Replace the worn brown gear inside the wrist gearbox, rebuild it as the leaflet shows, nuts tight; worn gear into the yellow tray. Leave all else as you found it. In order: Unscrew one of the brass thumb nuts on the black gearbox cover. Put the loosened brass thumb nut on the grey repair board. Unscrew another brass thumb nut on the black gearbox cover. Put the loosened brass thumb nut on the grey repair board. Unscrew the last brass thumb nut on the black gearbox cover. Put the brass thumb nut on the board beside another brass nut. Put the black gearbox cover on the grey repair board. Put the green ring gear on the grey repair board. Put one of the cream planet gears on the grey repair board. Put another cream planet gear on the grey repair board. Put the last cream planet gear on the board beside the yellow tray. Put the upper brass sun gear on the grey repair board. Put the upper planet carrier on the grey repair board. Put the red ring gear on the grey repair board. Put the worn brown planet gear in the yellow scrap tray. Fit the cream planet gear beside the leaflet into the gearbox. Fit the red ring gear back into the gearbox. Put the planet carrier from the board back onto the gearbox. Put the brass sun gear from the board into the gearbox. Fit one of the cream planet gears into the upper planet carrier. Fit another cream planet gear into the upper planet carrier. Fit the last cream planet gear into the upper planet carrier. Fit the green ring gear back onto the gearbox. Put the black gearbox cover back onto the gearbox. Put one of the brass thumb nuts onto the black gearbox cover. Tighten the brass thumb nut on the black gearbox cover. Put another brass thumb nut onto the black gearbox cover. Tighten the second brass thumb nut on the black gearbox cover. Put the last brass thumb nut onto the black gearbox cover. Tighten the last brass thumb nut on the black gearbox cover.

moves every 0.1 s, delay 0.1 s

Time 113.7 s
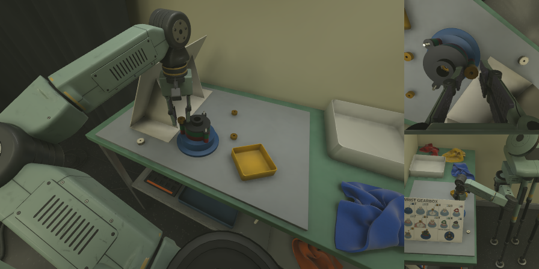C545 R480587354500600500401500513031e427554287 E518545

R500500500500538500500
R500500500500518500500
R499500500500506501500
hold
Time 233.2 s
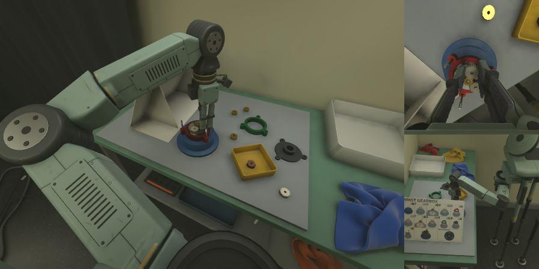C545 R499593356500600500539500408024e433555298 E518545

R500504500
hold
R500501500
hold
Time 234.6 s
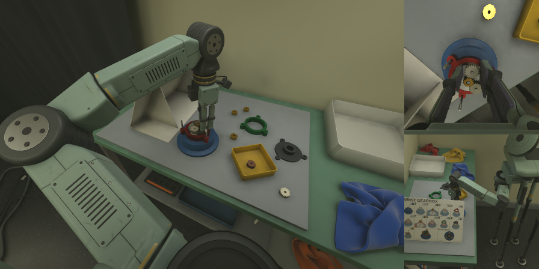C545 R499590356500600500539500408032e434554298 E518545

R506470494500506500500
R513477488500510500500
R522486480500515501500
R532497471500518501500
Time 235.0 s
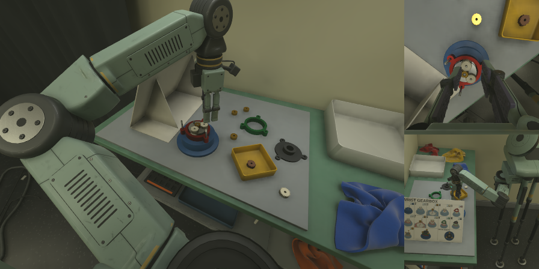C545 R505580351500600500524500403038e437549299 E518545

R540504464500518500500
R545510459499519499500
R546514457499518500500
R549517455499519500500
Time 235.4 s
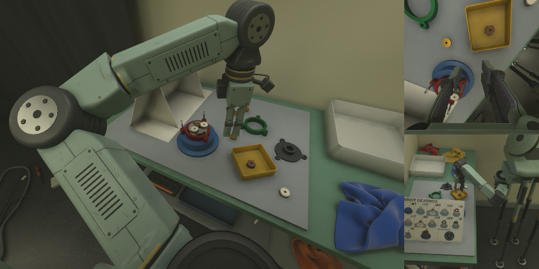C545 R523584334499600501497501400038e442549305 E518545

R549519455499518499500
R548520456499518499500
R548521456499519499500
R543520461499518499500
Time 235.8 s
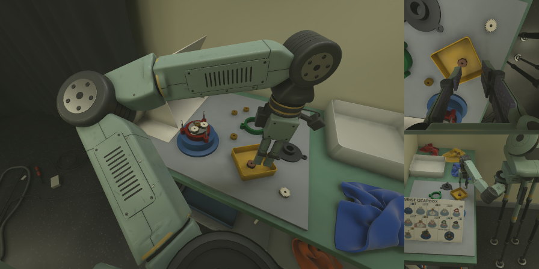C545 R544592315499600500469500405038e455547316 E518545

R535519468499518499500
R526517477500516499500
R517514485500513499500
R509509491499508499500
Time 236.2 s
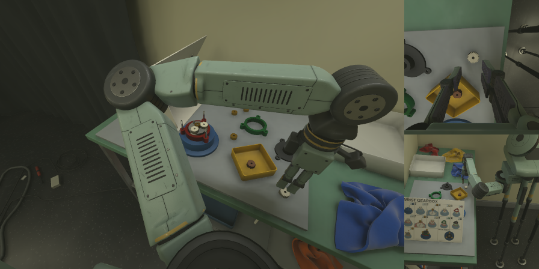C545 R556600304499600501448500415038e468547323 E518545

R504504497
hold
R500500500500500500500
hold
R500504500
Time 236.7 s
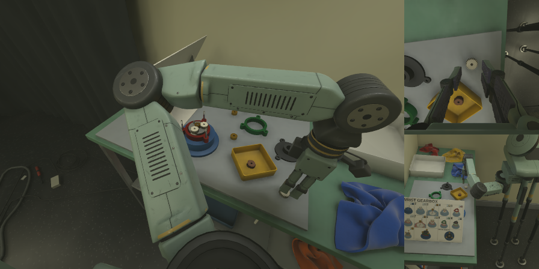C545 R557601303500600500445500416038e469548324 E518545

R500513500500501500500
R500519500
R500520500
R500517500
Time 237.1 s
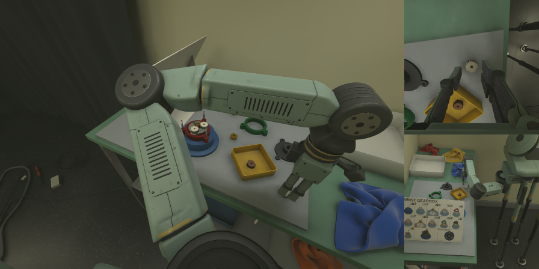C545 R557607303500600500445500417038e469550325 E518545

R500513500e499501500
R499509500
hold
hold
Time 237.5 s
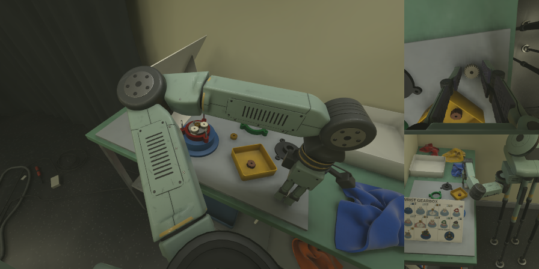C545 R556612303500600500445500417038e469551325 E518545

R501500500500500500477
hold
R500500500
hold
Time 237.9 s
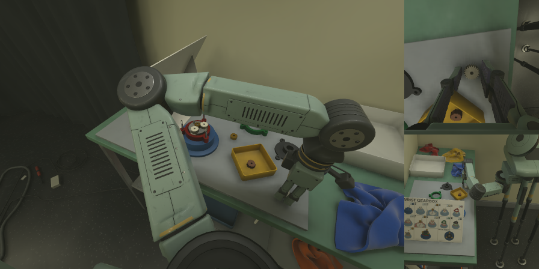C545 R557612303500600500445500417031e469551326 E518545

hold
hold
hold
hold
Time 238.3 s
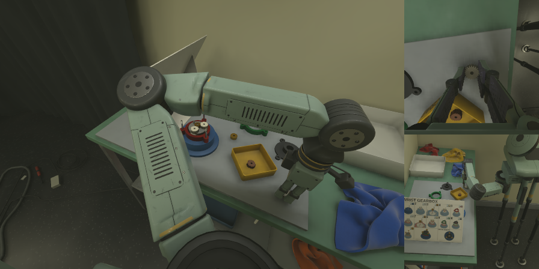C545 R557612303500600500445500417024e469551326 E518545

hold
hold
R500487500
R498474502500501500500
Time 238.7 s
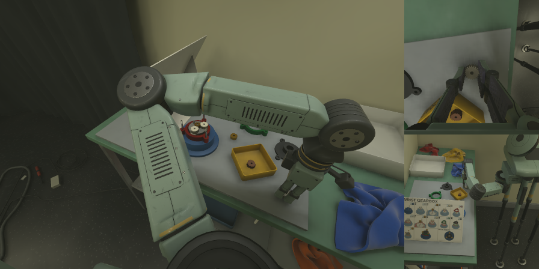C545 R557611303500600500445500417023e469550325 E518545

R490468509500503500500
R479468518500505500500
R466471530500509500500
R456474538500512501500
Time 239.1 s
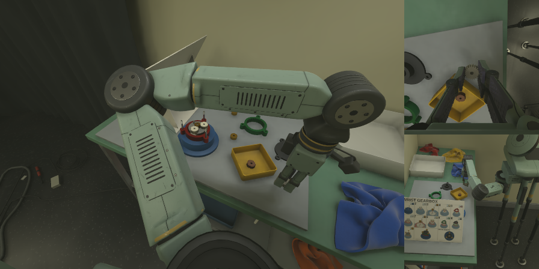C545 R552599307500600500441500419023e463550322 E518545

R450477543500513501500e458508474
R451480542500513501500e462494467
R450481542501513501500e467489465
R450484543501513501500e474491469
